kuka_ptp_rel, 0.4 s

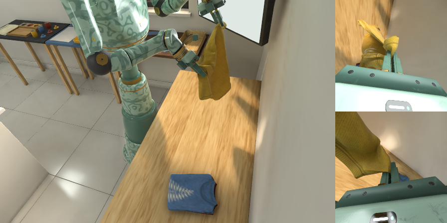R joints 26 32 -60 105 23 -80 36, 467 -145 447, 69 3 -73, 58 -63 52, 3. L joints 24 -8 -21 104 38 -127 155, 493 85 570, 49 -3 -87, 87 1 49, 5. Torso joints 759. Base. Camera 634 -915 1015, -30 64 -71, 94 34 -9

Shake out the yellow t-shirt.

R: PTP_REL {A1 6.35, A2 2.60, A3 -0.88, A4 2.91, A5 14.04, A6 -6.43, A7 -11.81}
R: GRIP(2.1)
L: PTP_REL {A1 -2.16, A2 1.47, A3 1.35, A4 1.15, A5 -0.17, A6 0.84, A7 -1.87}
L: GRIP(2.8)
